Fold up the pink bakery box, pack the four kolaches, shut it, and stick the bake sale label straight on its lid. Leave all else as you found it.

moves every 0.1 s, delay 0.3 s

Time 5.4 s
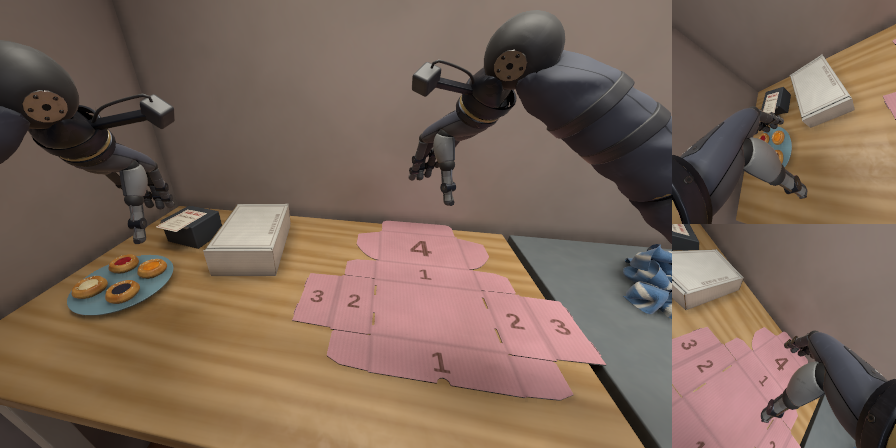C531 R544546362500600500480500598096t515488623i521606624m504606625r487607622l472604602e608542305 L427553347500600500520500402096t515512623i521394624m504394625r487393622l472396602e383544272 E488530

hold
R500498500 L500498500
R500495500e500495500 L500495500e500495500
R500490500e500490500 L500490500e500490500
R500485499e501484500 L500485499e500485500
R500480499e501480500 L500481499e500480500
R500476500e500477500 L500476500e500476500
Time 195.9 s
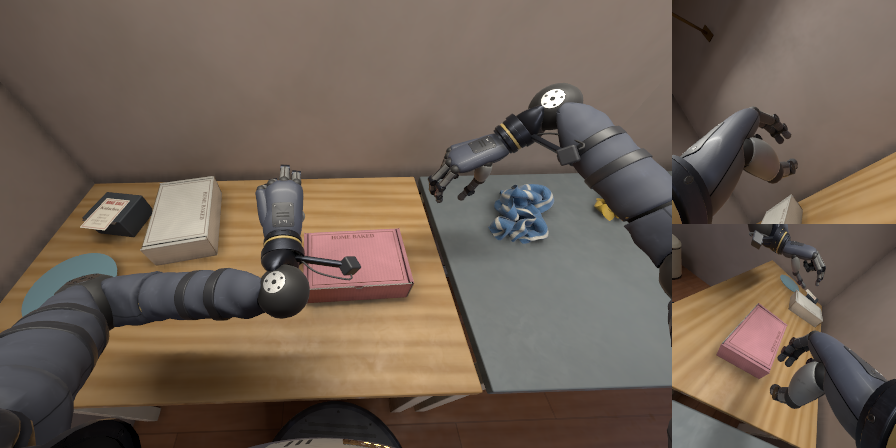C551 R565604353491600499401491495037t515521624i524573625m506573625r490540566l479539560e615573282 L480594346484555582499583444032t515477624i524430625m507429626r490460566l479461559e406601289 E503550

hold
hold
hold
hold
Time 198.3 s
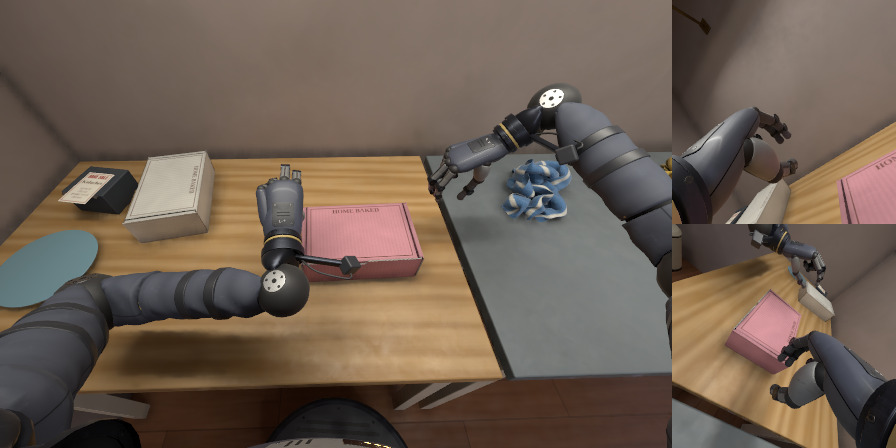C551 R565603355491600500400491495037t515521624i524573625m506573625r490540566l479539560e616573287 L480593347485554583499584445032t515477624i524430625m507429626r490460566l479461559e407601293 E503550

L496497508502499497500e497504496
L493496513504499495500e496506492
L490495517505499494500e494506490
L486494520506499494500e492505488
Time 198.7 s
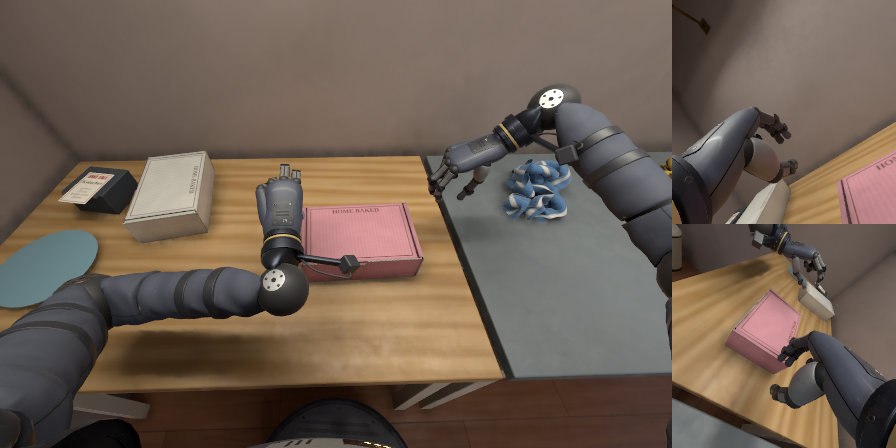C551 R565603355491600500400491495037t515521624i524573625m506573625r490540566l479539560e616573287 L480593348485554583499584445032t515477624i524430625m507429626r490460566l479461559e406601293 E503550

L481494523507499493500e491506486
L476493526508499493500e489506484
L471493529508499493500e489506482
L465493530509499494500e488506480
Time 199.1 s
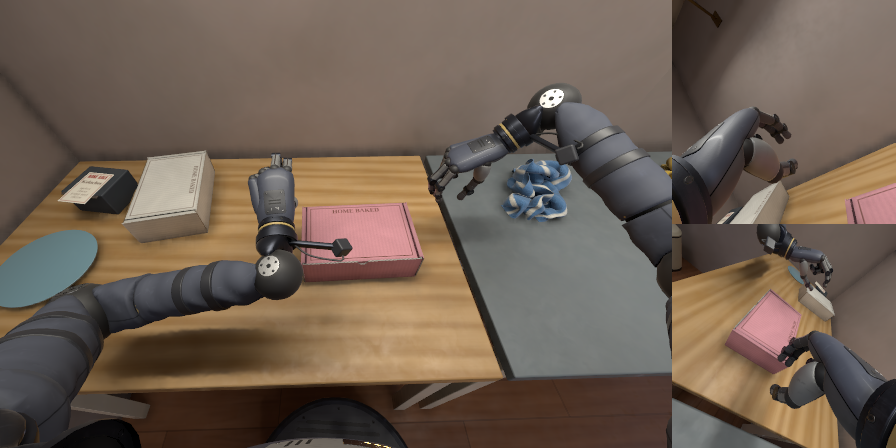C551 R565603355491600500400491495037t515521624i524573625m506573625r490540566l479539560e616573287 L476591355488549586507587451032t515477624i524430625m507429626r490460566l479461559e404604289 E503550

L458495529509499495500e487506478
L452496528508499496500e486505476
L446498527507500498500e485503475
L441501524506501500500e484502474
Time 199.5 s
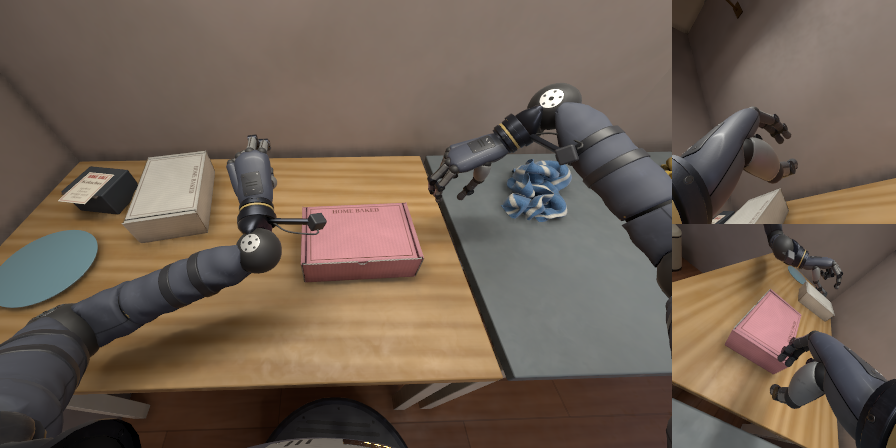C551 R565603355491600500400491495037t515521624i524573625m506573625r490540566l479539560e616573287 L464587368491540591517591462032t515477624i524430625m507429626r490460566l479461559e399606281 E503550

L438504521504502502500e485501473
L438508517500502504500e486500473
L439512512495503506500e488500474
L439516506493503507500e490500474
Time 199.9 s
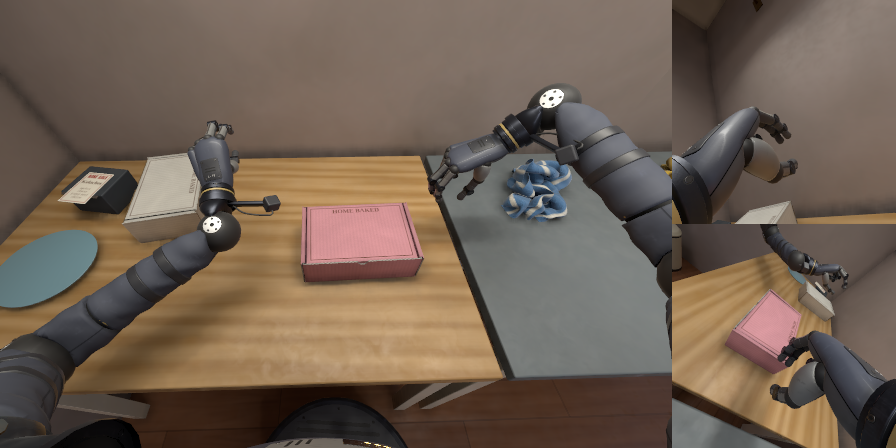C551 R565603355491600500401491495037t515521624i524573625m506573625r490540566l479539560e616573287 L444586379492531595520593471032t515477624i524430625m507429626r490460566l479461559e393607271 E503550

L438516501492502507500e492500475
L436515496492501505500e493500476
L436513490492500504500e493499477
L437510485493500504500e493498477
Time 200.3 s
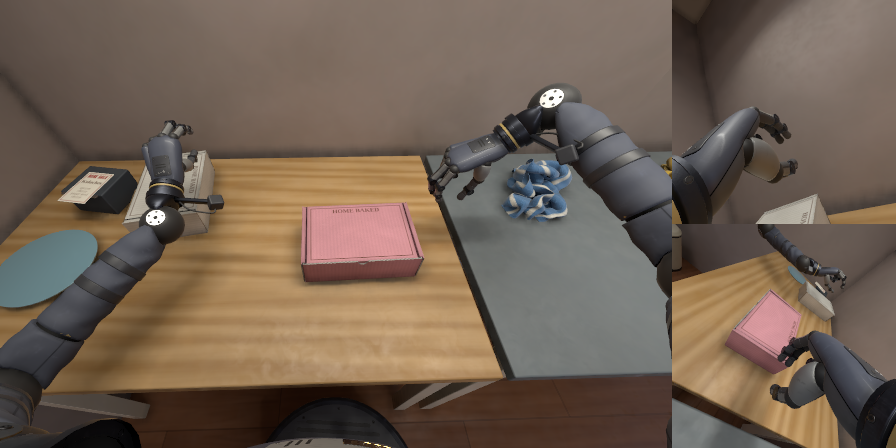C551 R565603355491600500401491495037t515521624i524573625m506573625r490540566l479539560e616573287 L414591386494535594511593466032t515477624i524430625m507429626r490460566l479461559e387607259 E503550

L440506481494501504500e494497478
L443504477495501503500
L448501475496501502500
L453499474497502502500
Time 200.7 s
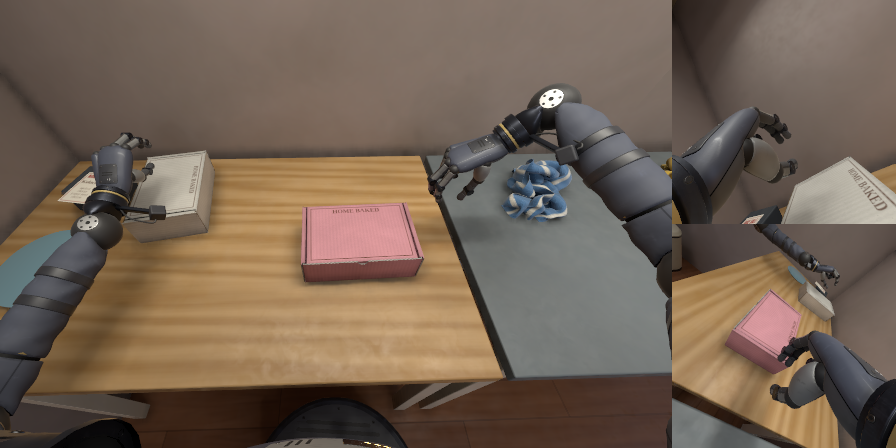C551 R565603355491600500400491495037t515521624i524573625m506573625r490540566l479539560e616573287 L390597383492544590505590456032t515477624i524430625m507429626r490460566l479461559e384607249 E503550

L458496474498502503500
L463496474
L468494476499501502500
L474494478499502502500
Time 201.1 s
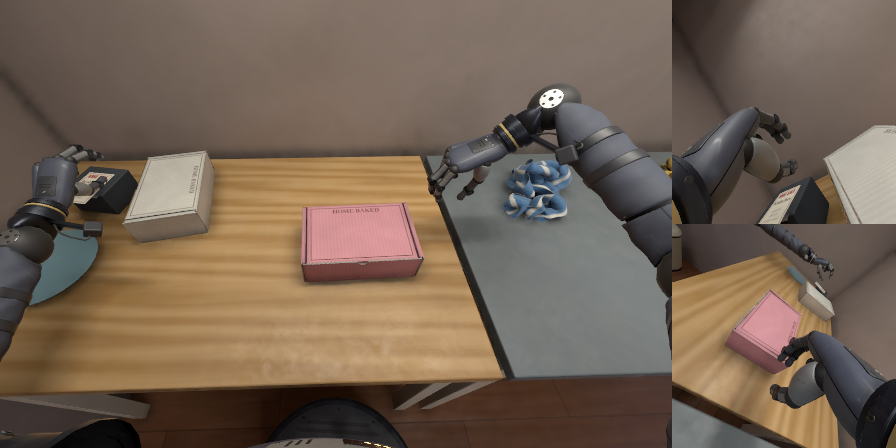C551 R565603355491600500400491495037t515521624i524573625m506573625r490540566l479539560e616573287 L364599372493550586500587450032t515477624i524430625m507429626r490460566l479461559e381604241 E503550

L479494481
L484495485500501501500
L489496489500501501500
L493497493
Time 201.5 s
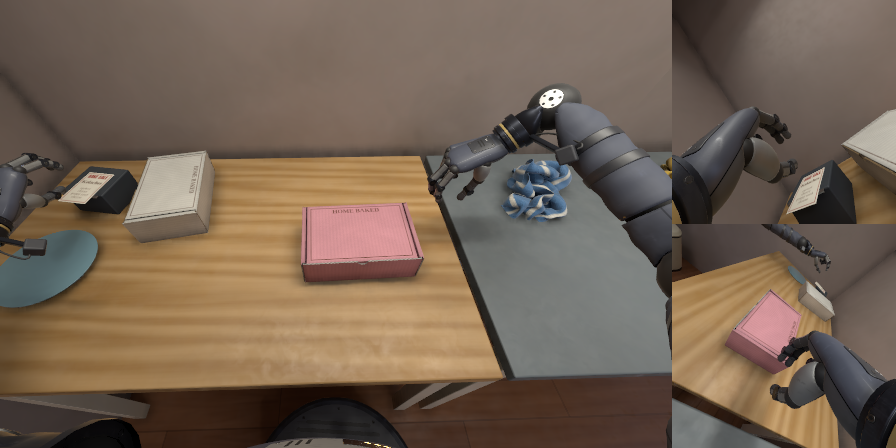C551 R565603355491600500400491495037t515521624i524573625m506573625r490540566l479539560e616573287 L350596361493551586495586449032t515477624i524430625m507429626r490460566l479461559e379602235 E503550

hold
hold
hold
L497504501
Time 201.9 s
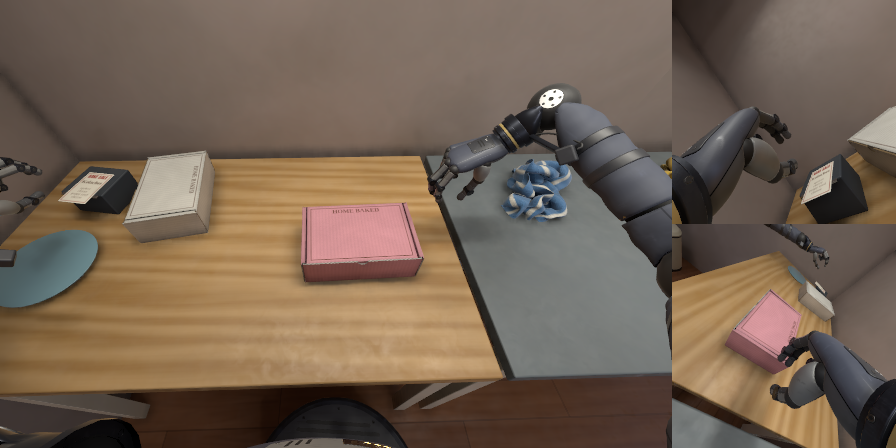C551 R565603355491600500400491495037t515521624i524573625m506573625r490540566l479539560e616573287 L345595356494551586494586449032t515477624i524430625m507429626r490460566l479461559e379601233 E503550

L494509501
L490516502e508512513
L486520503501501500500e509513518
L483527504e509512523
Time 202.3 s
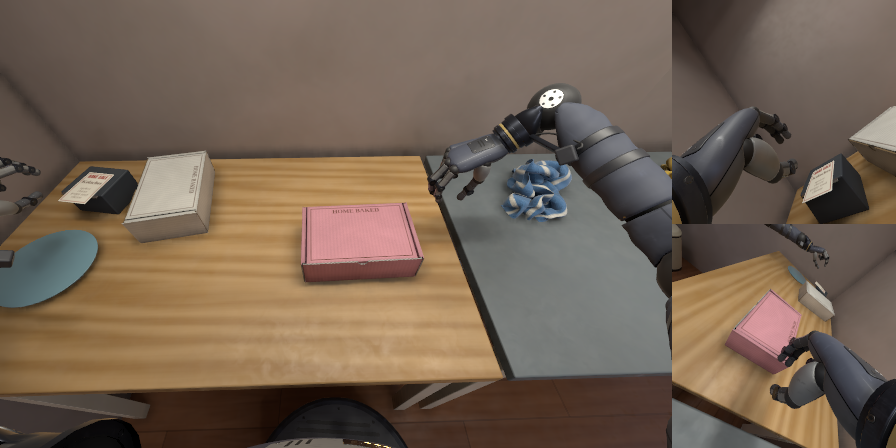C551 R565603355491600500400491495037t515521624i524573625m506573625r490540566l479539560e616573287 L344595356494551586494586449032t515477624i524430625m507429626r490460566l479461559e379601233 E503550

L481532505502501500500e509510527
L485535506503501500500e511510529
L490534506504500500500e511508528
L496529506504500500500e510506524
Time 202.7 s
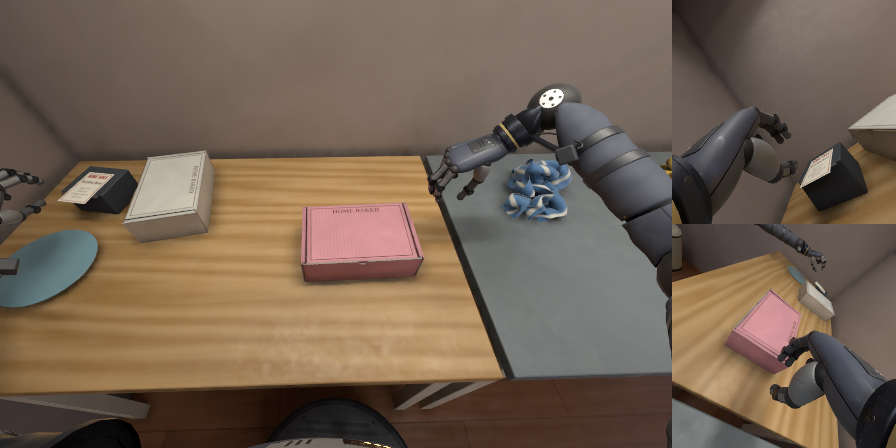C551 R565603355491600500400491495037t515521624i524573625m506573625r490540566l479539560e616573287 L338604357495550586493586449032t515477624i524430625m507429626r490460566l479461559e382606240 E503550

L500522505503500500500e508504519
L501514503502500500500
L501508502
hold
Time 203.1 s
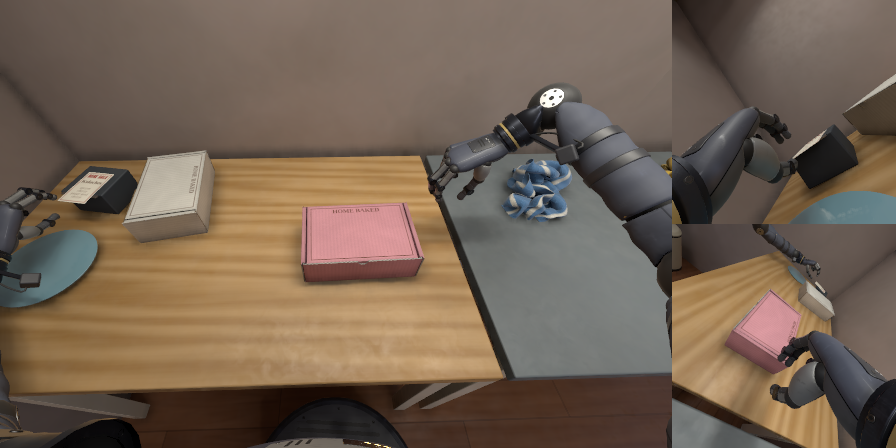C551 R565603355491600500400491495037t515521624i524573625m506573625r490540566l479539560e616573287 L334618360495545589493589455032t515477624i524430625m507429626r490460566l479461559e387609252 E503550

L500501500
hold
hold
L500500506500500499500t500495500i500504500m500506499
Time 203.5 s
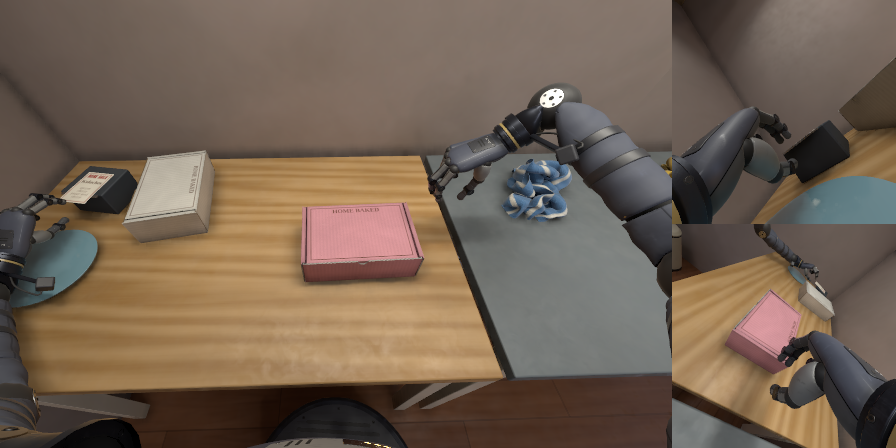C551 R565603355491600500400491495037t515521624i524573625m506573625r490540566l479539560e616573287 L334622361496543590493590456032t515477624i524430625m507429626r490460566l479461559e388610256 E503550

L501500513
L502499520t500495500i500504500m500506500
L503499523t500496500i500505500m500505500
L503499518t500496500m500505500
L502500510t500496500i500505500m500505500
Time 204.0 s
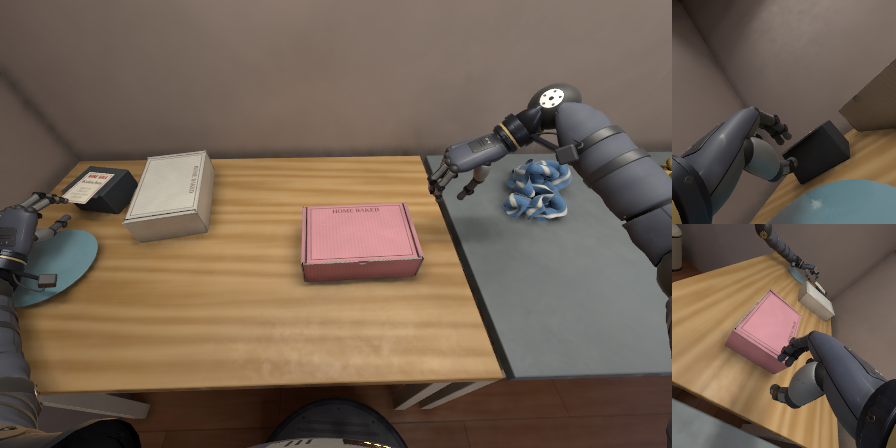C551 R565603355491600500400491495037t515521624i524573625m506573625r490540566l479539560e616573287 L334622364496544590494590456025t515474624i524432625m507434625r490460566l479461559e388609259 E503550

L500500504t500496500i500505500m500505500
Lt500496500i500505500m500505500
Lt500496500i500505500m500505500
Lt500496500i500505500m500505500
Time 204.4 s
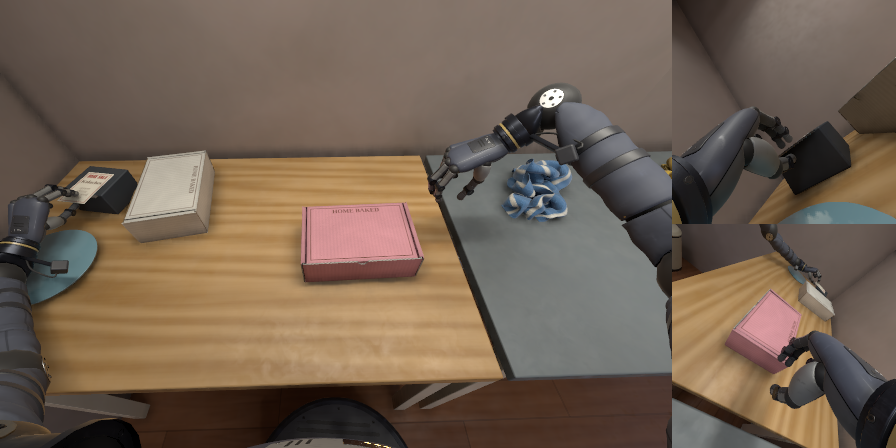C551 R565603355491600500400491495037t515521624i524573625m506573625r490540566l479539560e616573287 L335622371496544590494590456015t515469624i524438625m507440625r490460566l479461559e389606266 E503550

Lt499496500i500505500m500505500
Lt499496500i500503500m500500499
Lt500495500i499500500
Lt500495500
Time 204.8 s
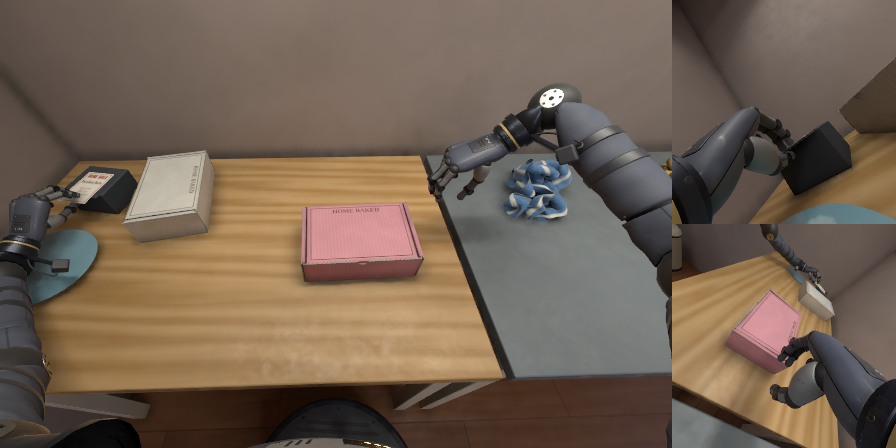C551 R565603355491600500400491495037t515521624i524573625m506573625r490540566l479539560e616573287 L335622372496544590494590456005t516464624i524443626m507445626r490460566l479461559e389605267 E503550

Lt500496498i499505498m499503499
Lt501491496i498509497m499507498r500500498l500500498
Lt501486494i498512496m499510496r500500497
Lt502485494l501500497
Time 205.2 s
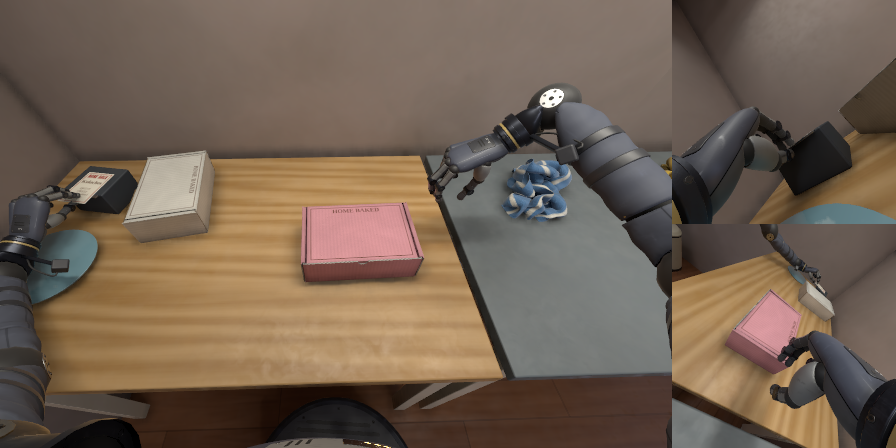C551 R565603355491600500400491495037t515521624i524573625m506573625r490540566l479539560e616573287 L335622372496544590494590456001t515460625i524444626m507445625r490460566l479461559e389606267 E503550

Lr500500497
L500501500r500500497l501499498
L500498500498500500500r500500497l500500498
L500493501496500500500t501486495m499509496r500500497l500500498
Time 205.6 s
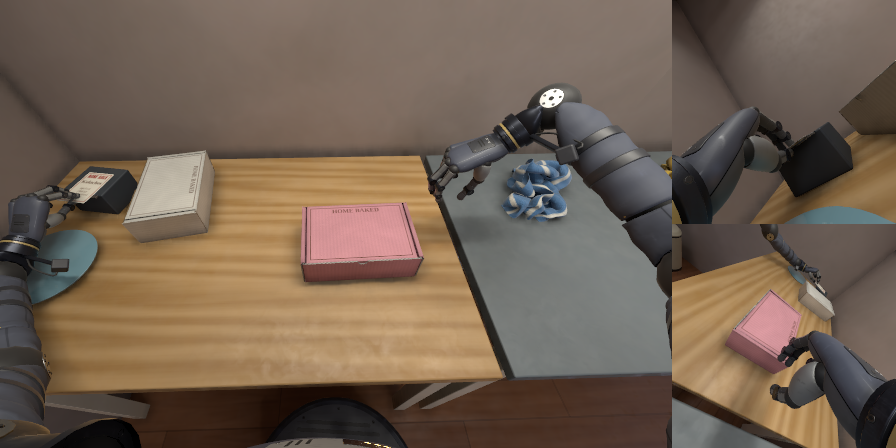C551 R565603355491600500400491495037t515521624i524573625m506573625r490540566l479539560e616573287 L335621372496543590494590457000t515459624i524446626m506447625r490460563l479461557e388605267 E503550

L500488502494500501500
L500479504494500501500r500499497l500499498
L500472505495500500500
L501466504497500500500
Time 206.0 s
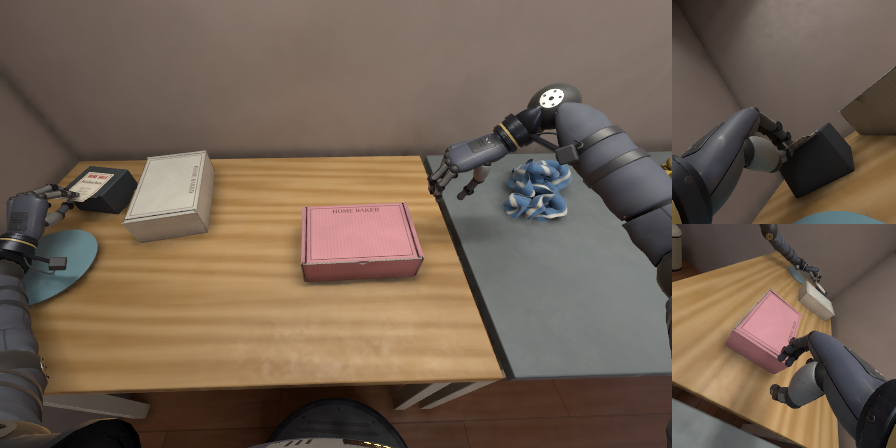C551 R565603355491600500400491495037t515521624i524573625m506573625r490540566l479539560e616573287 L335620372496545589494589454000t515459624i524447625m506448625r490460560l479460554e388606265 E503550

L502462502500500500500i498507497r499499499l500499498
L505459498503500500500
L510459494504500500500e494498483
L517465489504499500500r500499499
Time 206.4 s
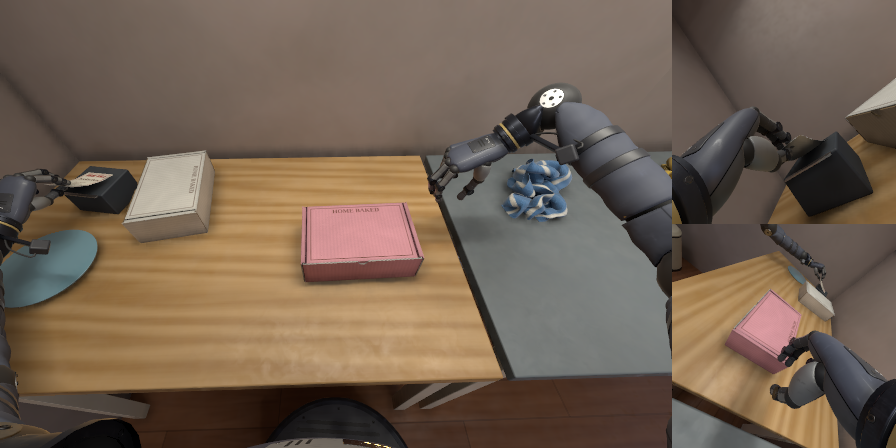C551 R565603355491600500400491495037t515521624i524573625m506573625r490540566l479539560e616573287 L335609374496552585493585448000t515458624i524448625m505448625r490459557l479459552e383602260 E503550

L524473486504499499500
L525480485
L523484486502500500500
L519488489
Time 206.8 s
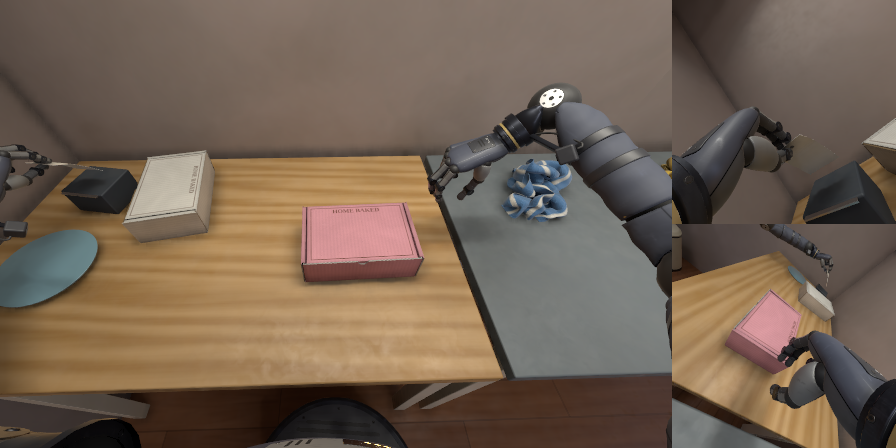C551 R565603355491600500400491495037t515521624i524573625m506573625r490540566l479539560e616573287 L338594372495549587493587451000t514458624i524448625m505448625r490458557l478458551e380601252 E503550

L515491491501500500500
L510494494
L506496496
hold
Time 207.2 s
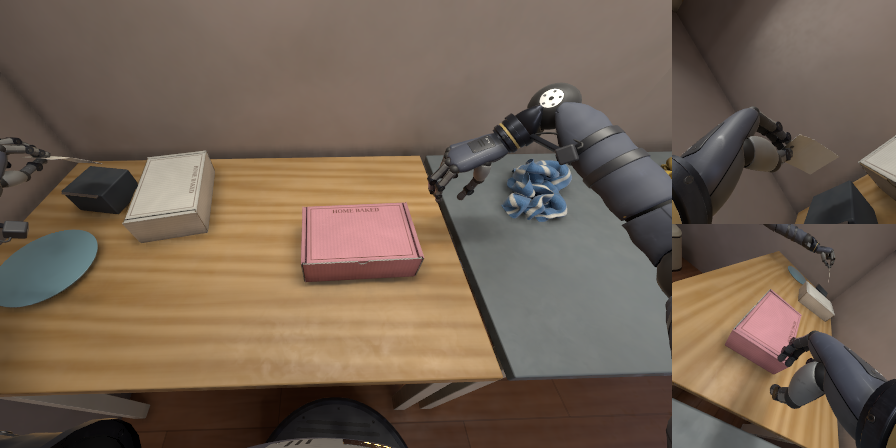C551 R565603355491600500400491495037t515521624i524573625m506573625r490540566l479539560e616573287 L349586366495546589494589454000t515458624i524448625m505448625r490458556l478458551e378601241 E503550

hold
hold
L501500500
L503500502
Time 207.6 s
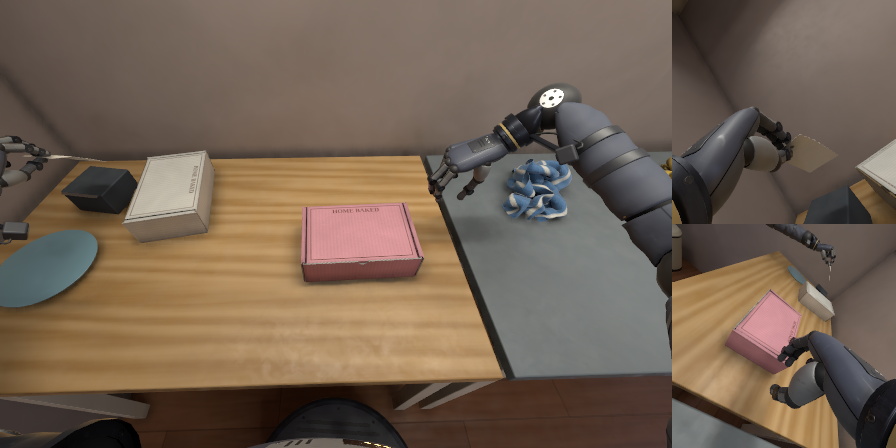C551 R565603355491600500400491495037t515521624i524573625m506573625r490540566l479539560e616573287 L352583364495545589494589455000t515458624i524448625m505448625r490458556l478458551e378600237 E503550

L506499505
L511498508t501487495m500509495r500499500
L516499511
L520498513501500500500
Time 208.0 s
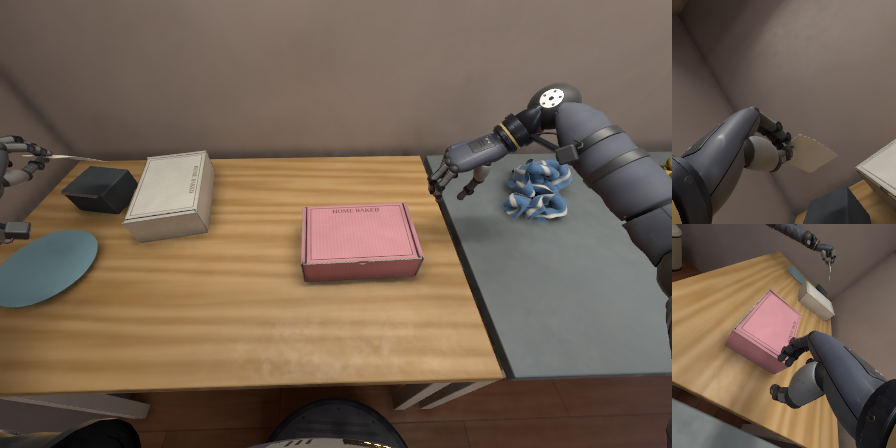C551 R565603355491600500400491495037t515521624i524573625m506573625r490540566l479539560e616573287 L353583364495545589494589455000t515458624i524448625m505448625r490458556l478458551e378600238 E503550

L523496515
L527495516501501500500
L530494517
L532492517500501500500
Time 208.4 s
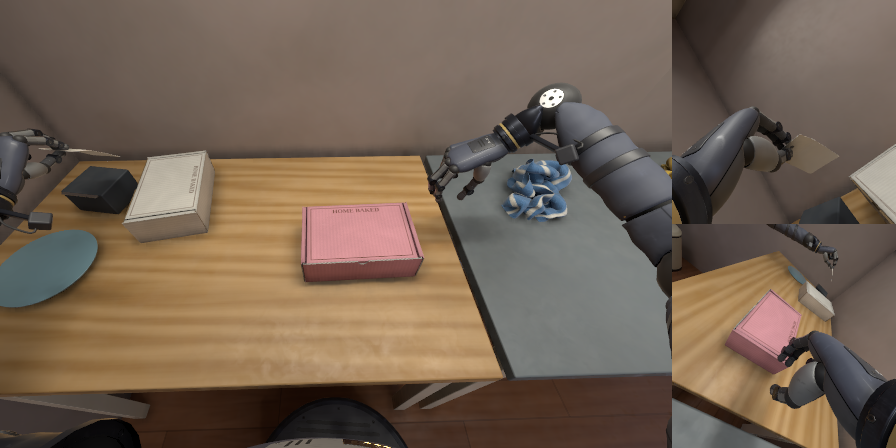C551 R565603355491600500400491495037t515521624i524573625m506573625r490540566l479539560e616573287 L359583368495545589494589455000t515459624i524448625m506448625r490457556l478458551e377599240 E503550

L534490516500502500500
L535490515501502500500
L534490514
L534489513501502500500
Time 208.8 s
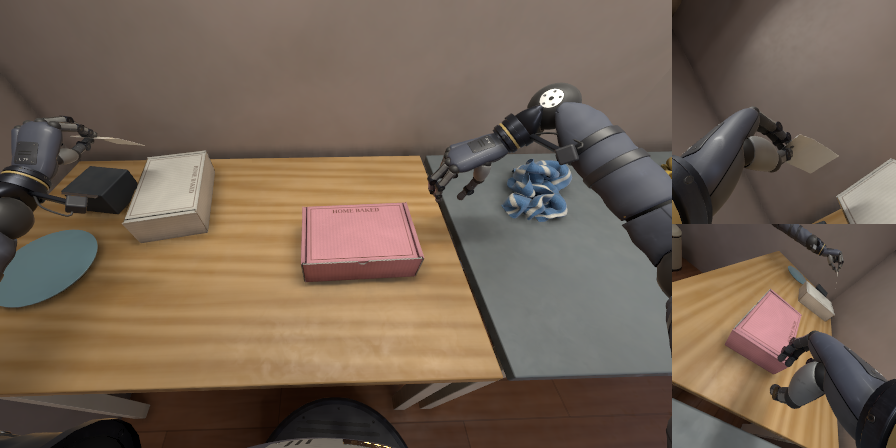C551 R565603355491600500400491495037t515521624i524573625m506573625r490540566l479539560e616573287 L372580376496544590494589456000t515459624i524448625m506448625r490457556l478458551e374594244 E503550

L534488511e493479516
L534487510500502499500
L535486508500502500500
L537485507501502500500
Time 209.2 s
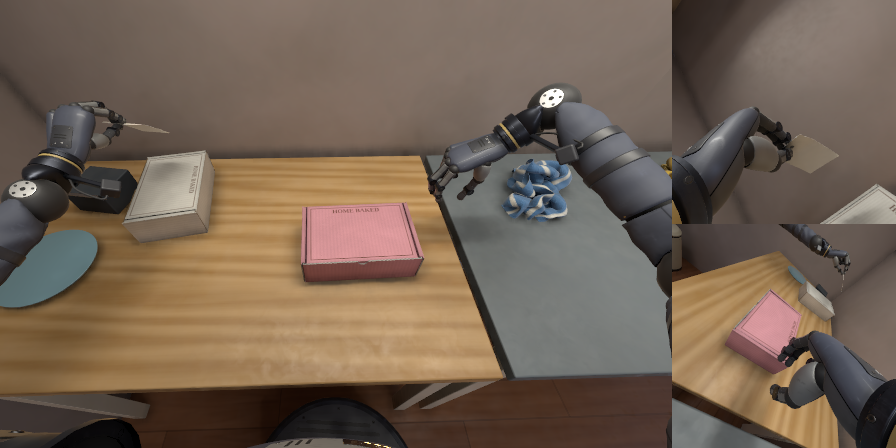C551 R565603355491600500400491495037t515521624i524573625m506573625r490540566l479539560e616573287 L387576382498543590493590457000t515459624i524448625m506448625r490457556l478458551e371587250 E503550

L540483507501503500500
L547481506
L560480504501502500500
L571485502e524523537
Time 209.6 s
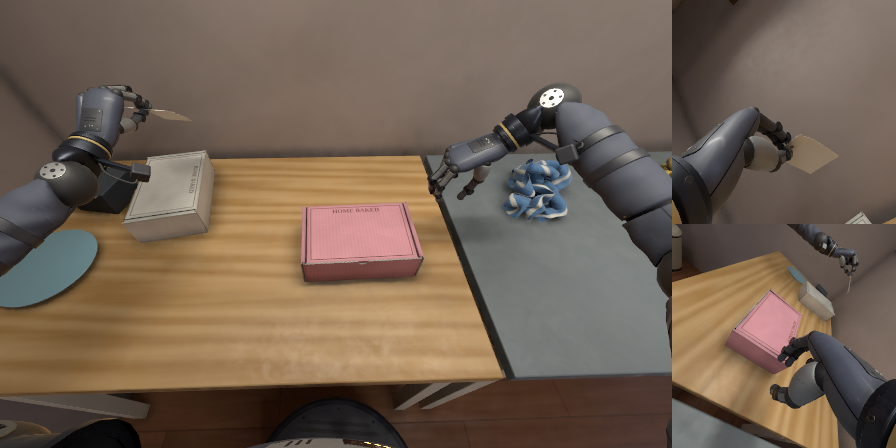C551 R565603355491600500400491495037t515521624i524573625m506573625r490540566l479539560e616573287 L404569386501542591492590458000t515459624i524448625m506448625r490457556l478458551e370580258 E503550

L572494498501499500500
L569504493502496500500
L568510486502494500500e542532532
L568514479502493499500e540523530
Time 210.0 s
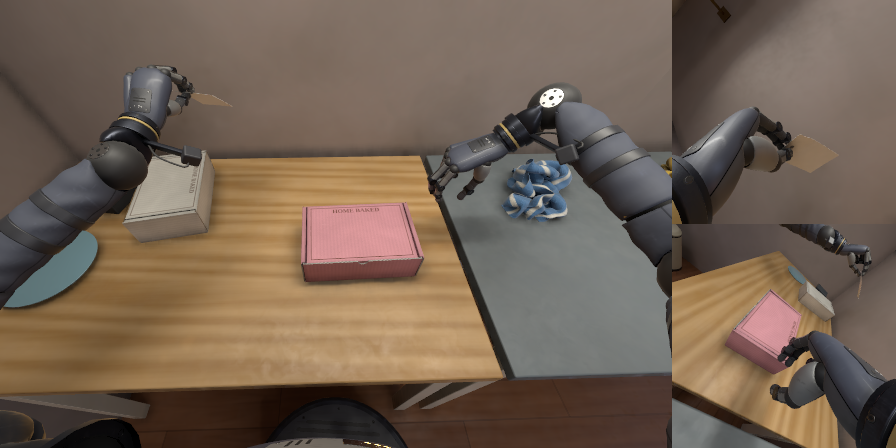C551 R565603355491600500400491495037t515521624i524573625m506573625r490540566l479539560e616573287 L431562387503541591491591459000t515459624i524448625m506448625r490457556l478458551e376583271 E503550

L562514473502494500500e535514527
L551515471501495500500e528508522
L541515471501495500500e523502519
L533515471501496500500m499510494e520499517
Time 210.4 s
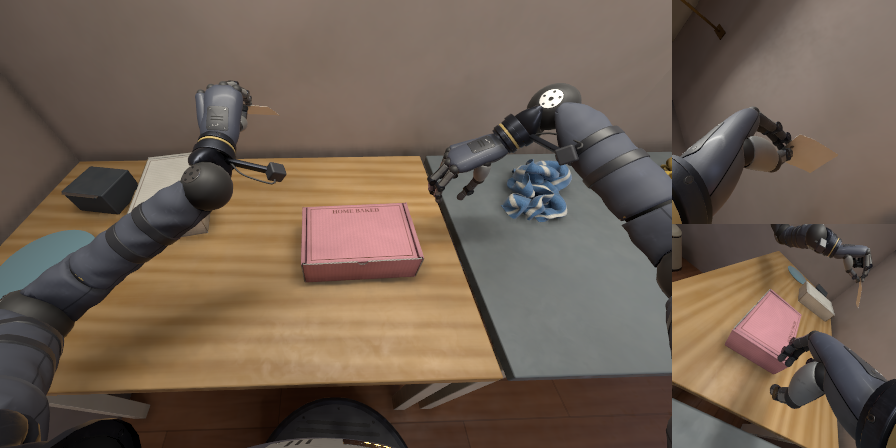C551 R565603355491600500400491495037t515521624i524573625m506573625r490540566l479539560e616573287 L460567380495539592495592461000t515459624i524448625m506448625r490457556l478458551e393597285 E503550

L527515471501496500500e517498515
L522514473500496500500e515497514
L517513475500497500500e513496511
L513513476500497500500e511497510
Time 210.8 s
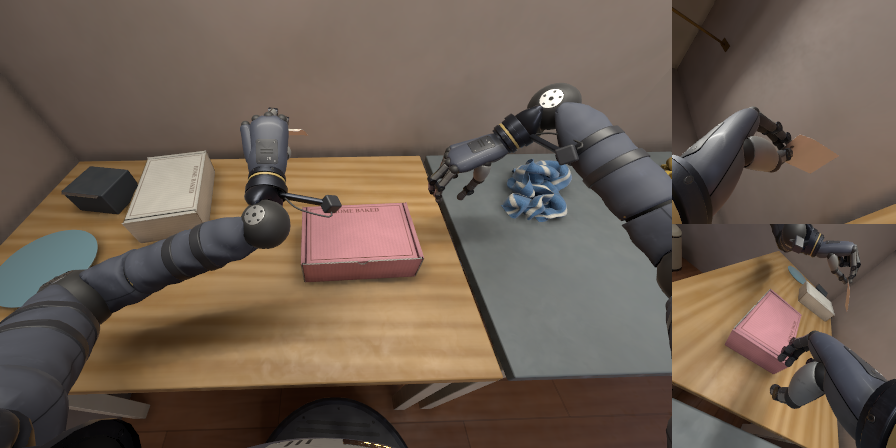C551 R565603355491600500400491495037t515521624i524573625m506573625r490540566l479539560e616573287 L475572369489537592497593462000t515459624i524448625m507448625r490457556l478458551e404598293 E503550

L509512478500497500500e510496509
L507511481500497500500e509497508
L505509484e508497506
L503508486500498500500e506498505
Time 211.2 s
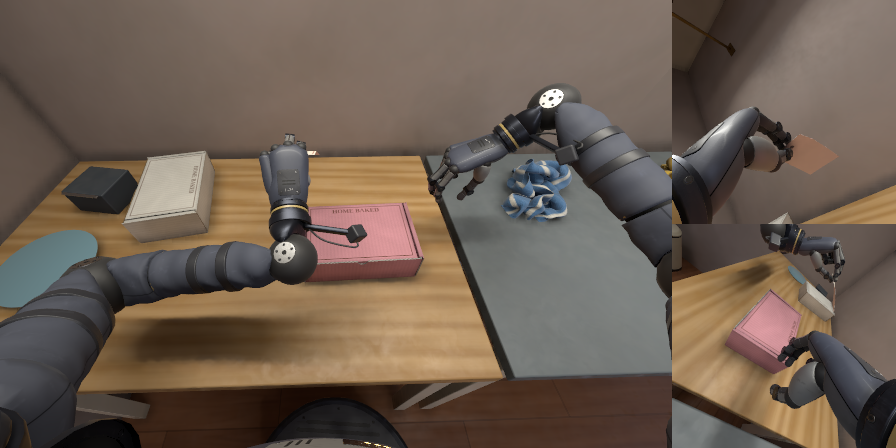C551 R565603355491600500400491495037t515521624i524573625m506573625r490540566l479539560e616573287 L483579356484536592499593463000t515459624i524448625m507448625r490457556l478458551e410597298 E503550

L501505489e505497505
L501504492500499500500e504497504
L501503495500499500500e503499502
hold
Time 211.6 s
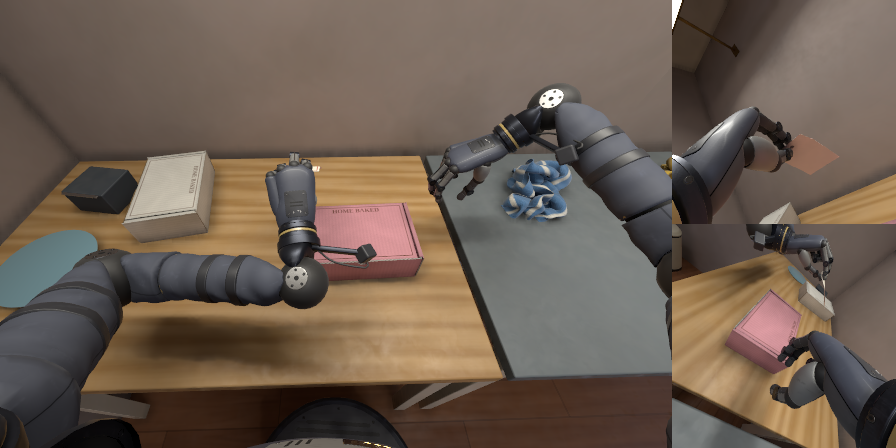C551 R565603355491600500400491495037t515521624i524573625m506573625r490540566l479539560e616573287 L485583349481536591500593464000t515459624i524448625m507448625r490457556l478458551e413596301 E503550

L500501499
hold
hold
R499500500
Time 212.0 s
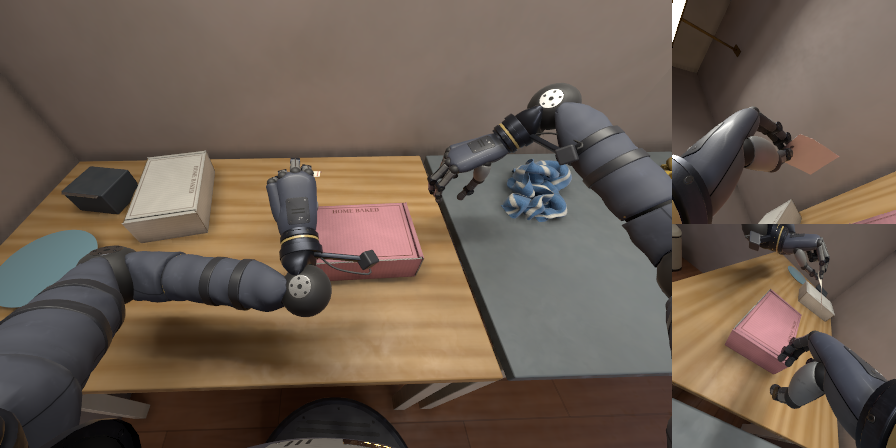C551 R565603355491600500400491495037t515521624i524573625m506573625r490540566l479539560e616573287 L485583348480536591501593464000t515459624i524448625m507448625r490457556l478458551e414595302 E503550

R498500500 L504501498i498506498
R495501500 L509503496e510510498
R492502500500500499500 L515505494501500500500e517519494
R490502500 L520506492e522524491
R487502500500500499500 L525508490501499500500e528528488
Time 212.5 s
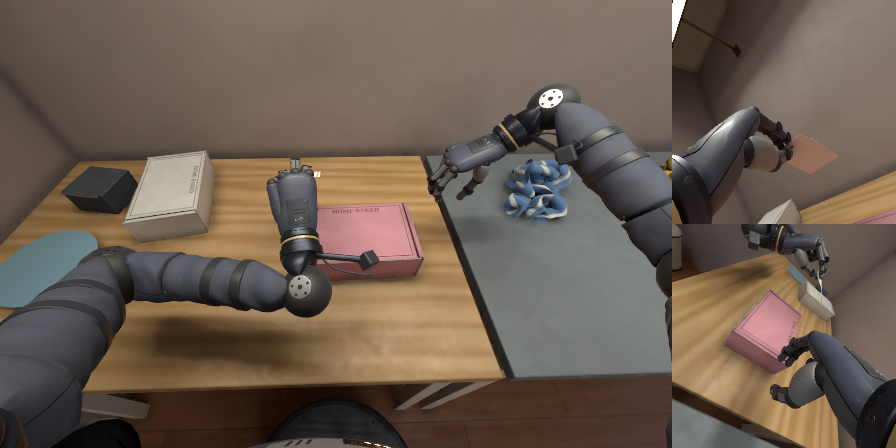C551 R564603355491600500400491495037t515521624i524573625m506573625r490540566l479539560e616573287 L486584347480536591501593464000t515459624i524448625m507448625r490457556l478458551e415596302 E503550

R484503500500500498500 L529510488501499500500e534531483
R482504500 L535512486501499500500e539535477
R480504501500500498500 L539514485502499500500e543535472
R479505501500499498500 L538518485e541531469
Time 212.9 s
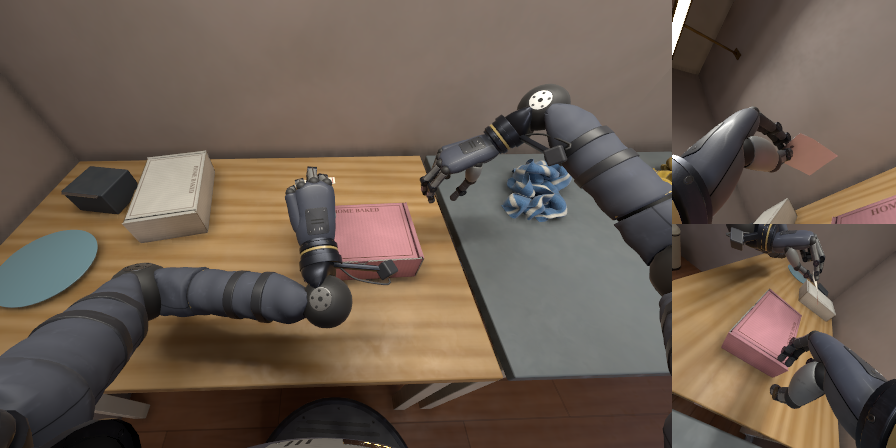C551 R560604355493600500400493495037t515521624i524573625m506573625r490540566l479539560e614574288 L494586344480535592501594465000t515459624i524447626m507449624r490457556l478458551e424605298 E503550

R478504501500499498500 L534523486501499500500e534523471
R479504501501500498500 L522531490
R481503501501500498500 L510536495
R483503500 L503535497498500500500
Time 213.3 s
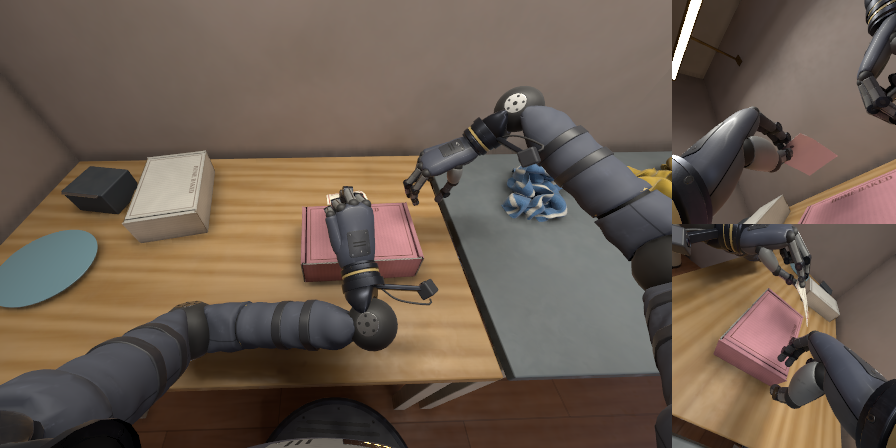C551 R553606355495600499400495495037t515521624i524573625m506573625r490540566l479539560e611574291 L508591338478533592502594466000t515459624i524447626m507449624r490457556l478458551e442620287 E503550

R485503500500500499500 L501530496497500500500
R489502500500500499500 L500523495496501500500
R492502501500500499500 L500519494496501499500
R492500500 L498515493496500499500
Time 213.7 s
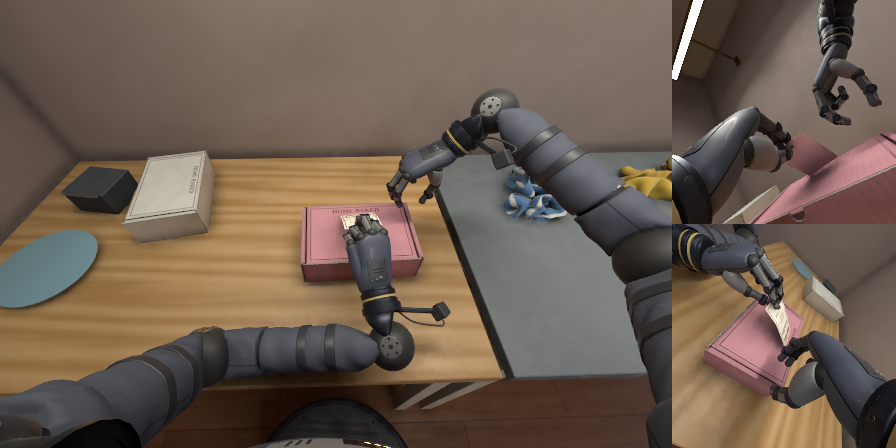C551 R544608356498600500400498494037t515521624i524573625m506573625r490540566l479539560e607575294 L516607335477533591502594466000t515459624i524447626m507449624r490457556l478458551e447625279 E503550

R497497497 L496498498500500499500 B500500500
hold
L497500498500500500500
hold
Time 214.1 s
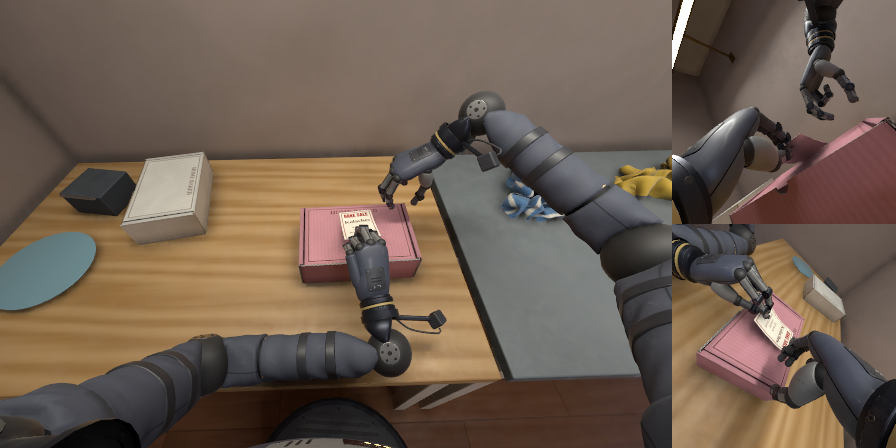C551 R540609356499600500400499494037t515521624i524573625m506573625r490540566l479539560e603576295 L515613334478536591502593464000t515459624i524447626m507449624r490457556l478458551e445626276 E503550

hold
L497500500500500500500
Le500495509
R497499501 Le499491515
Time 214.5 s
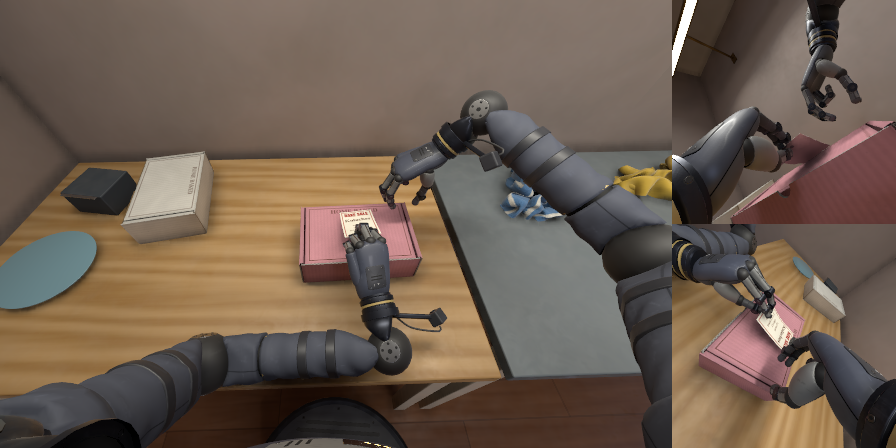C551 R540609356499600500400499494037t515521624i524573625m506573625r490540566l479539560e604576295 L516611334478535591502594465000t515459624i524447626m507449624r490457556l478458551e445626278 E503550

Le499489516
hold
R502500499
L501500499
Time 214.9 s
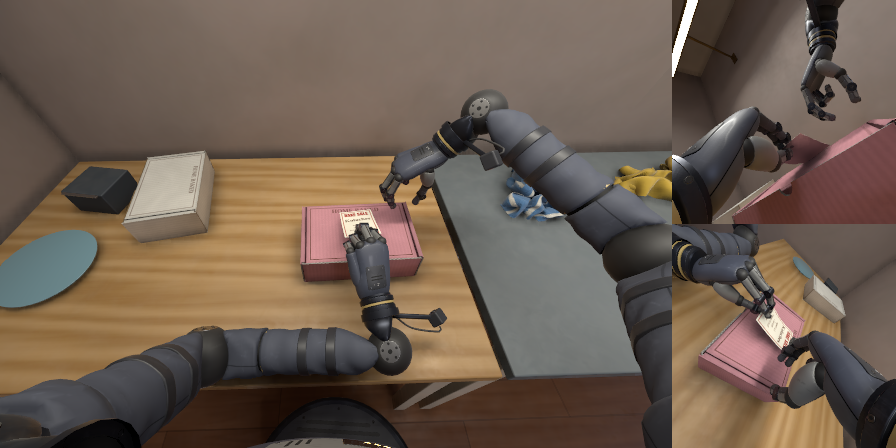C551 R541608356500600500400500494037t515521624i524573625m506573625r490540566l479539560e606575296 L516611334478535591502594465000t515459624i524447626m507449624r490457556l478458551e446624281 E503550

hold
hold
R500501500
Re500498499 Le499496499
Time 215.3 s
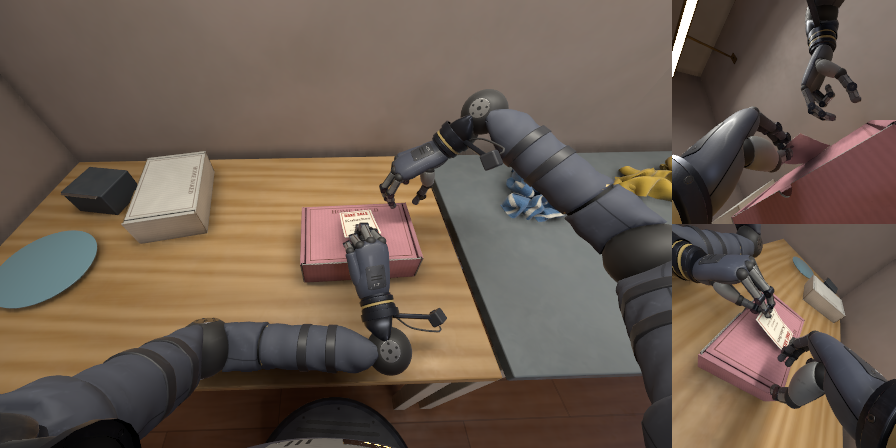C551 R541608356500600500400500494037t515521624i524573625m506573625r490540566l479539560e605575296 L516611334478535591502594465000t515459624i524447626m507449624r490457556l478458551e446623283 E503550

Re500495499 L499501500e499492497
R499501500e499492498 Lt501488495m498510494e499488496
Re499491498 Le500486495
Re499490497 Le500485494
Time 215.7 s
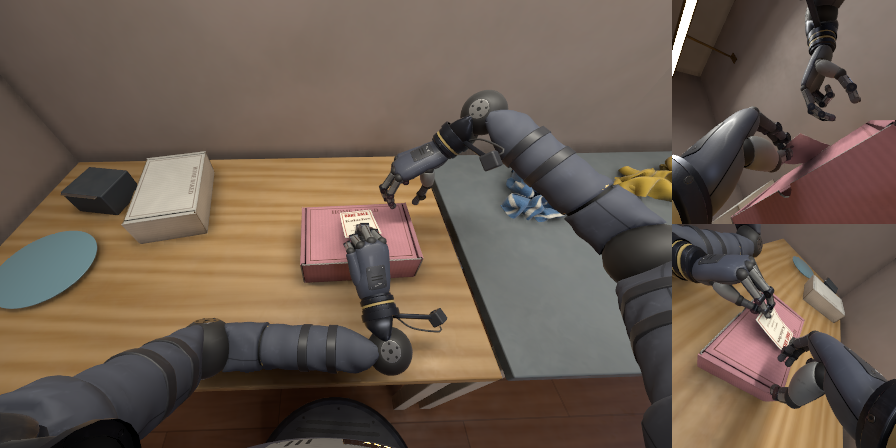C551 R541609356500600500400500494037t515521624i524573625m506573625r490540566l479539560e605576295 L516612334478535591502594465000t515459624i524447626m507449624r490457556l478458551e446623283 E503550

Re499489497 Le501484494
Re499489497 Le501483494
Re499489497 Lm501508495e502484495
Re499490498 L500500500e502485495
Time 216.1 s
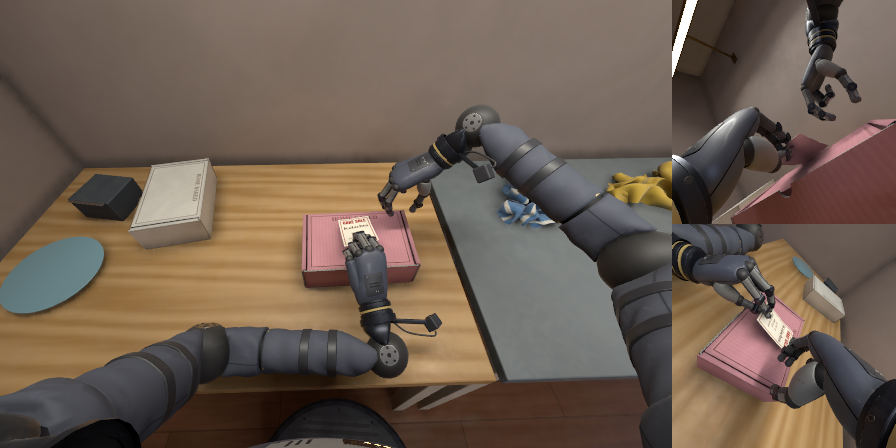C551 R541616356500600500400500494037t515521624i524573625m506573625r490540566l479539560e605579294 L516619335478535591502594465000t514459623i523447626m504449624r490457556l478458551e446624281 E503550

R500500500e499491498 Le502487496
R500499500e499492498 Le502489496
Re499495499 L500500499
hold
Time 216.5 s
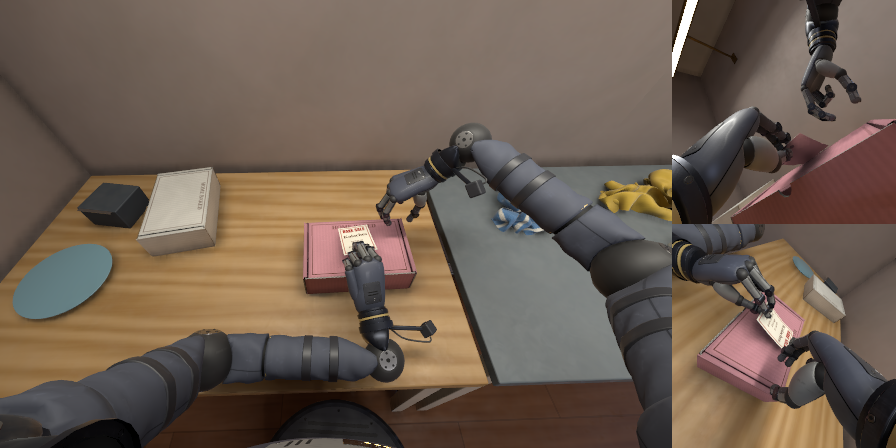C551 R541624356500600500400500494037t515521624i524573625m506573625r490540566l479539560e604582293 L516627335478534591502594465000t514459623i523447626m505449624r490457556l478458551e447625279 E503550

hold
hold
hold
L499502499499501500500
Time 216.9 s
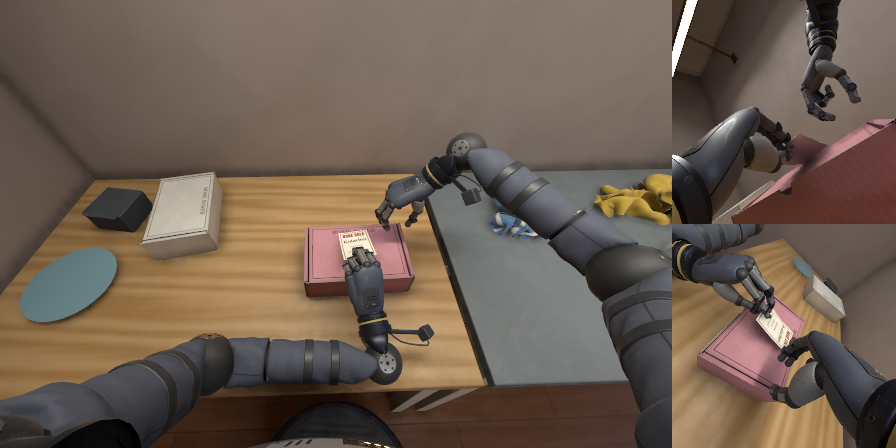C551 R541628356500600500400500494037t515521624i524573625m506573625r490540566l479539560e604584293 L516631334478535591502594465000t514459623i523447626m505449624r490457556l478458551e447626277 E503550

L498505497e496502492
L497508495498502500500e494505488
L496509495497503500500t500488496e492505488
L497507496
